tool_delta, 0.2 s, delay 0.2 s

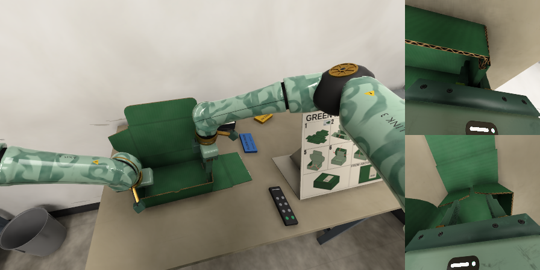R 11 485 379, 0 100 3, 26 3 -97, 60. L -217 538 316, -9 93 37, -97 -1 -23, 15. Base. Camera 569, 0 68 73, 100 0 0

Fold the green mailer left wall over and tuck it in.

R501501506498500500501 L500499501500500501493 B500500500
